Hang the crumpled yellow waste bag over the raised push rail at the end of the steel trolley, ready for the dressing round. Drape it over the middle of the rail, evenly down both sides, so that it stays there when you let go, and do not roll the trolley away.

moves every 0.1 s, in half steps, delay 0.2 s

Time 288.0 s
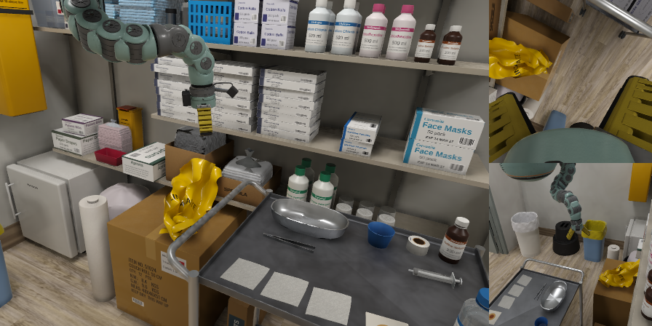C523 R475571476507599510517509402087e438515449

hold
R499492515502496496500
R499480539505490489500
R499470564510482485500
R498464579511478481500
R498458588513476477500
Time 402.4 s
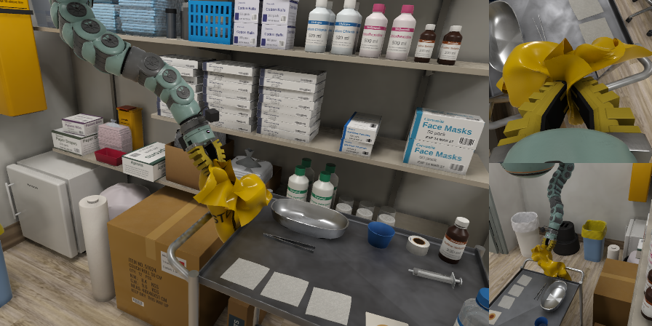C523 R485582427550579464441500419000e423521442

R458532513
R462532515500498500500e465524517
R465532514499498497500e466524521
R465534514497498496500
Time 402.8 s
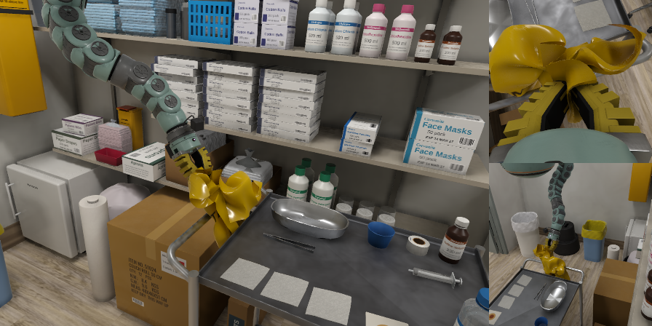C523 R476588430550579465443499418000e416525444

R463536513
R464536512499500497500
R469532510499500497500
R473526510
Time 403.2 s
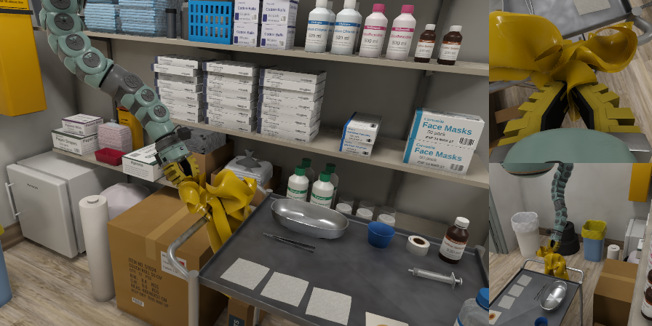C523 R469595433552577464444500417000e410529449

R486514507
hold
hold
hold
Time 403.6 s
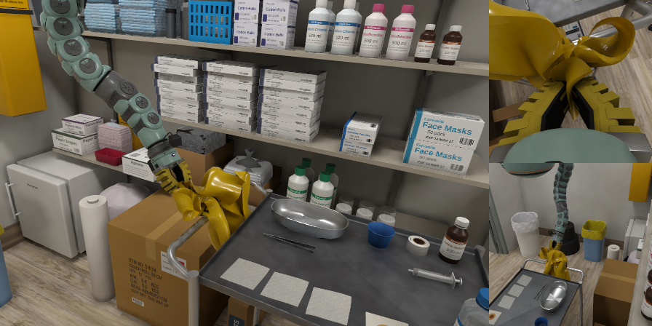C523 R465599434553577464444500417000e408531451

hold
hold
hold
hold
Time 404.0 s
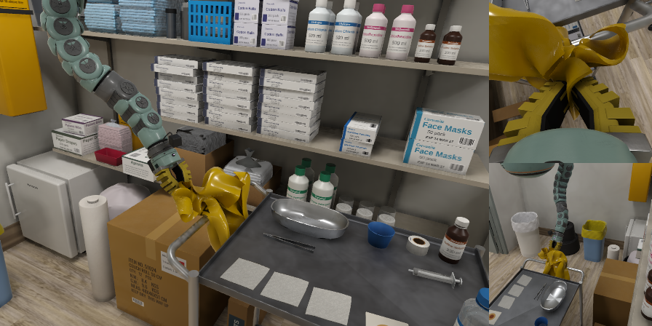C523 R465599434553577464444500417000e408531451

hold
hold
hold
hold
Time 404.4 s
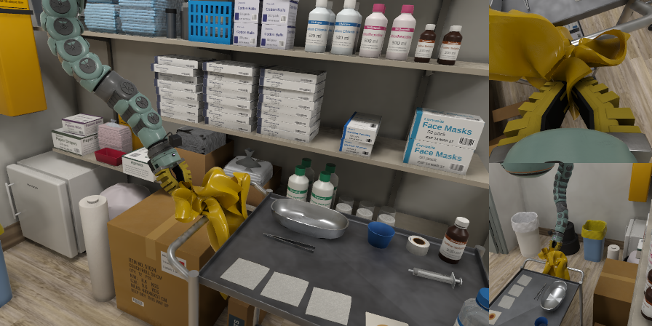C523 R465599434553577464444500417000e408531451

hold
hold
hold
hold
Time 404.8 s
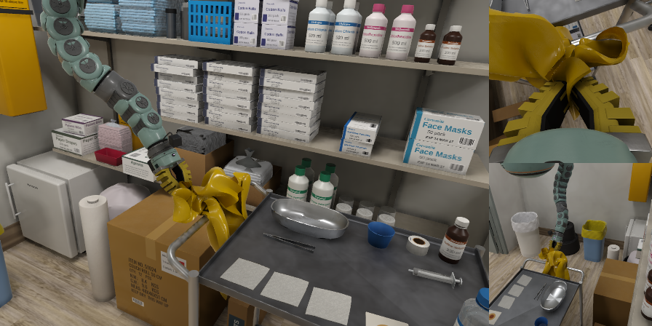C523 R465599434553577464444500417000e408531451

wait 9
R500502500
R500512500e497514505
R500526500e497528505
R500540500e499540502
R500550500e503546504
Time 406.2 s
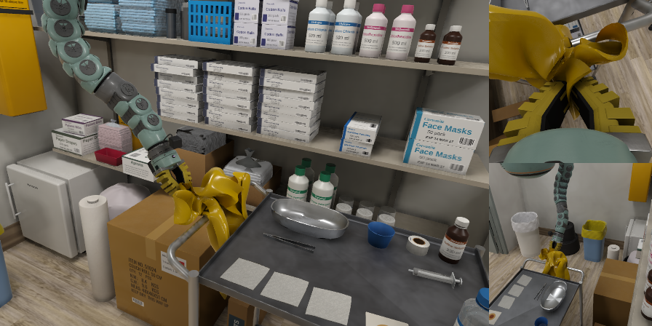C523 R465602434553577464444500417000e408534452

R500554500e505548504
R498550499e503546504
R499544502e501544503
R499542502e500542500
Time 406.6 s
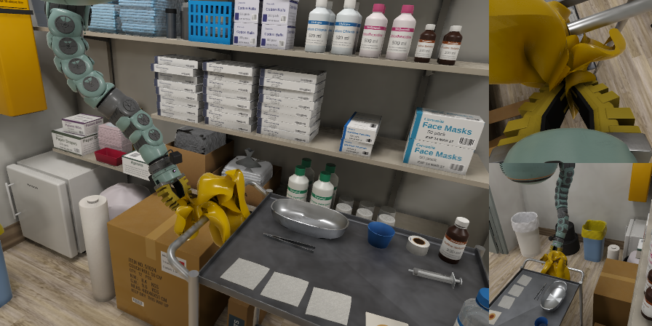C523 R465612434553577464444500417000e408544452

R500542500e501542498
R498542499e501542498
R498540499e498540499
R500540500e500540500
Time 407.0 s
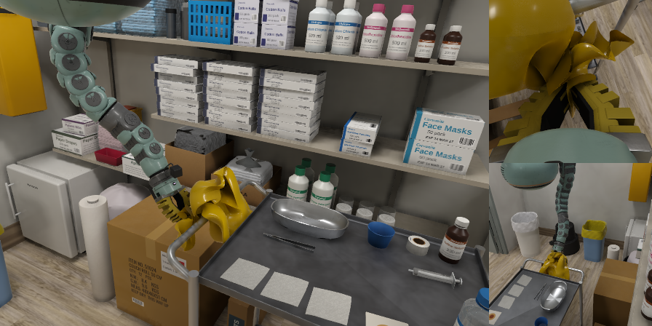C523 R465621434553577464444500417000e408552452

R500536500e497540496
R500524500e493532492
Re494514493
hold
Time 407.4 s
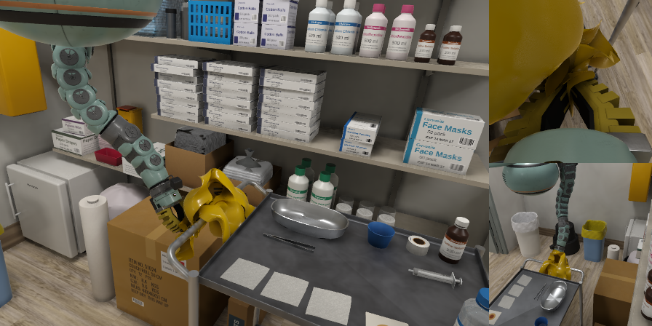C523 R465628434553577464444500417000e407560452

hold
hold
R500500500
hold
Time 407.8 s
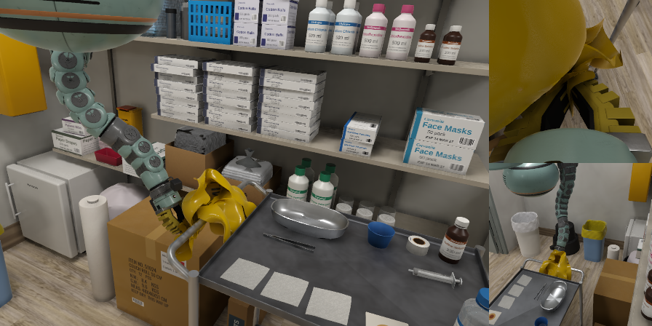C523 R465628434553577464444500417000e407560451

hold
hold
hold
hold
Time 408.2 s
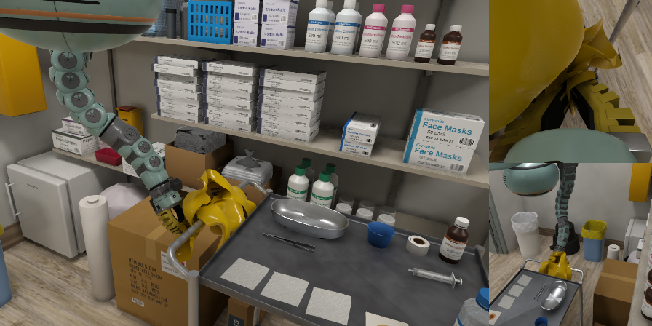C523 R465628434553577464444500417000e407560451

hold
hold
hold
hold
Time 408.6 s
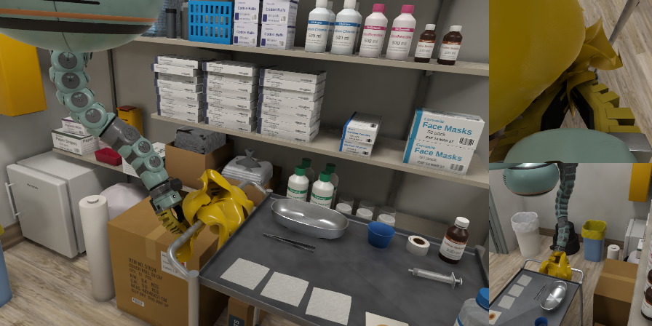C523 R465628434553577464444500417000e407560451

hold
hold
hold
hold
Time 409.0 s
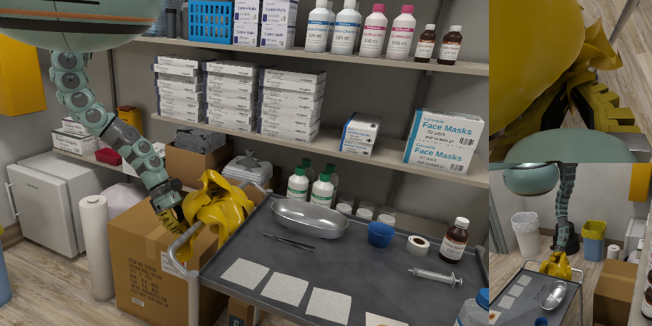C523 R465628434553577464444500417000e407560451

hold
hold
hold
hold
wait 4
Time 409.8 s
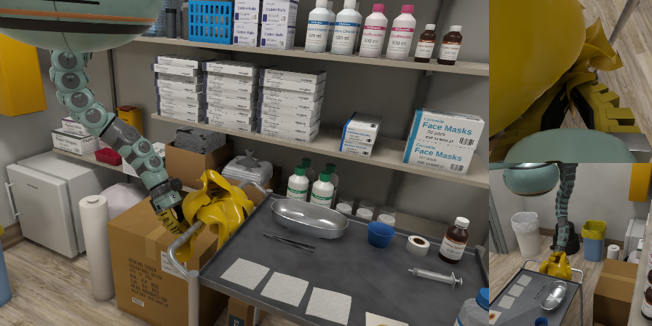C523 R465628434553577464444500417000e407560451

hold
R500500500498500499540
R500500500498500499540
R500500500500500500540
R500500500500500500540
R500500500500500500535
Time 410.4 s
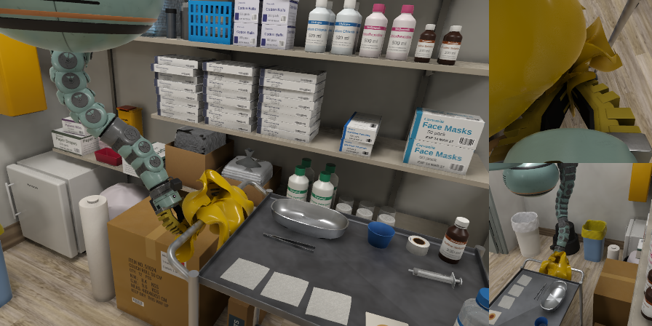C523 R465628434553576463444499417009e407561452

hold
hold
hold
hold
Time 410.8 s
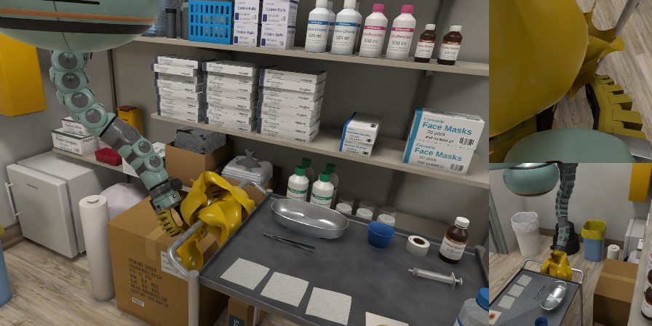C523 R465628434553577463444499417044e407561452

hold
R493502506
R480504515
R464506525
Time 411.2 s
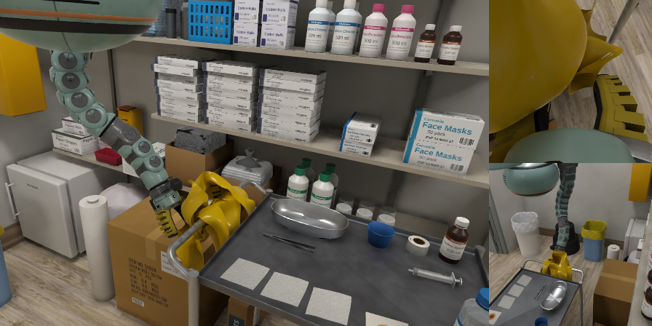C523 R465628434553576463444499417049e407561452

R451508532
R446504534
R445498536501502498500
R449492538
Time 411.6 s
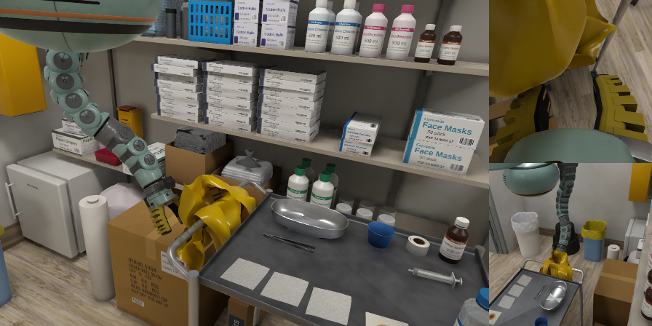C523 R457630440553577464444499417049e399561455

R451484539502502501500
R453476538501502503500e451486523
R454470536501504503500
R459468536501504503500
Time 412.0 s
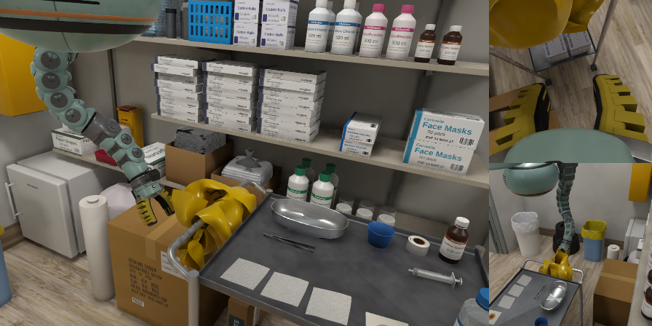C523 R446627448552577463442500418049e388559459

R466470530501502503500
R473480520501502503500
hold
hold
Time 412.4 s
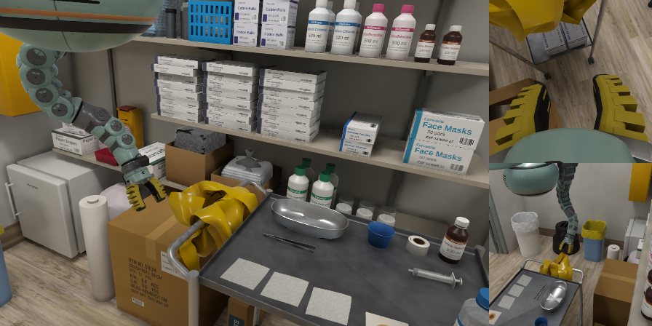C523 R437620454550579463441500419049e380555462

hold
hold
hold
hold
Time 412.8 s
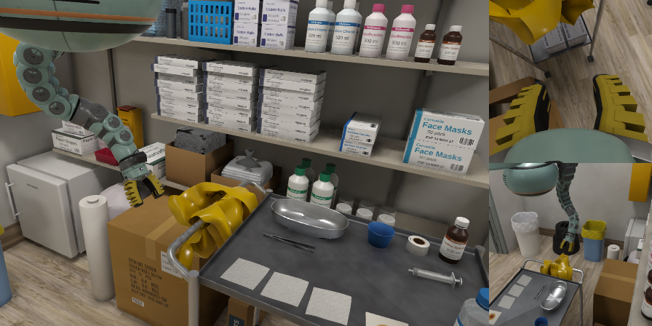C523 R437620455549579463440500420049e380555463

hold
hold
hold
hold
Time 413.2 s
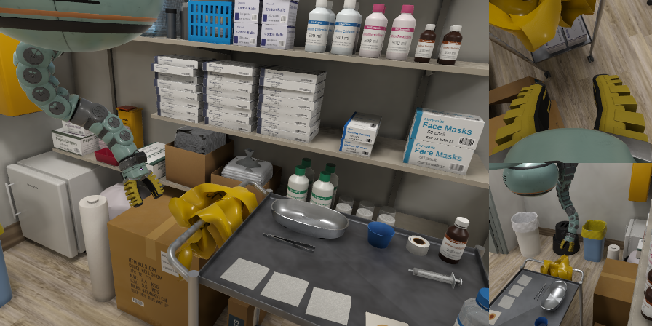C523 R437620455549579463440500420049e380555463

hold
hold
hold
hold
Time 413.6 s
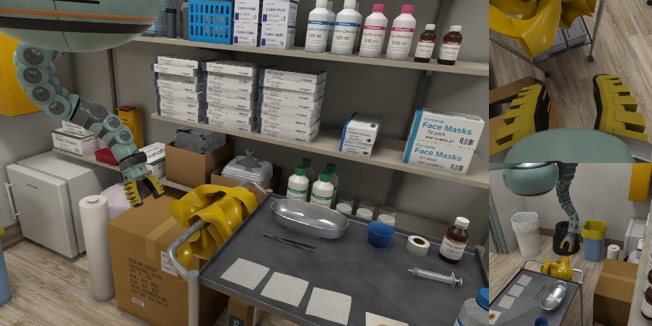C523 R437620455549579463440500420049e380555463

hold
hold
hold
hold
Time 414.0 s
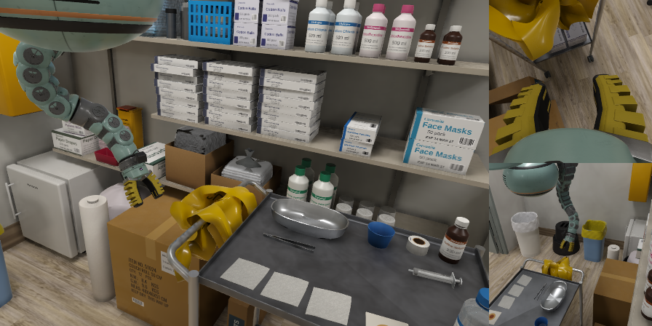C523 R437620455549579463440500420049e380555463

hold
hold
hold
hold
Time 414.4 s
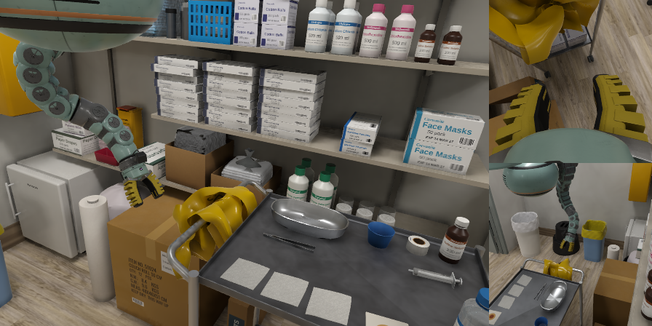C523 R437620455549579463440500420049e380555463

hold
hold
hold
hold
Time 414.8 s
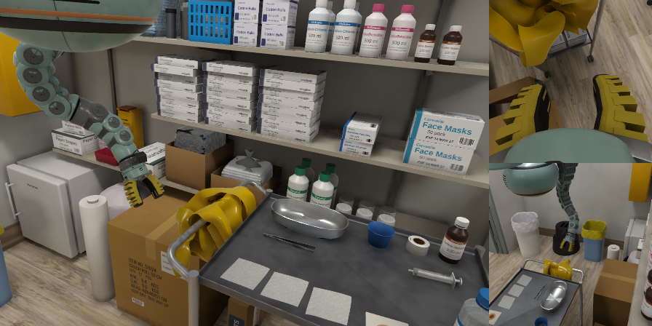C523 R437620455549579463440500420049e380555463

hold
hold
hold
hold
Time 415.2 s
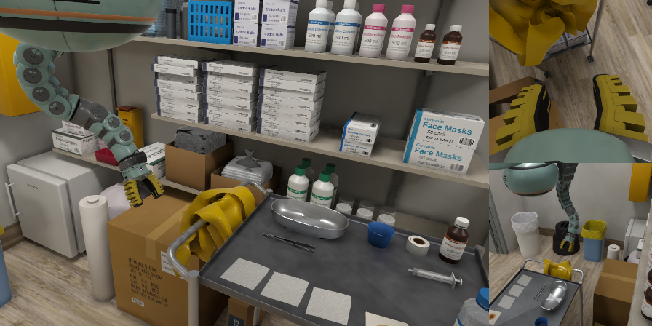C523 R437620455549579463440500420049e380555463

hold
hold
hold
hold
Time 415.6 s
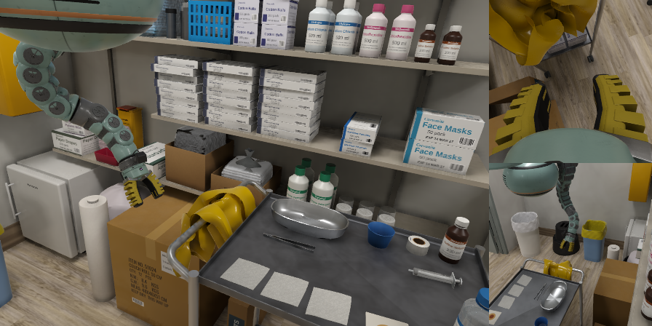C523 R437620455549579463440500420049e380555463

hold
hold
hold
hold
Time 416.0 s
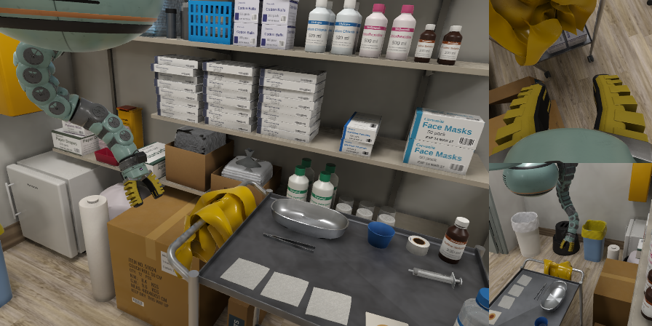C523 R437620455549579463440500420049e380555463

hold
hold
hold
hold
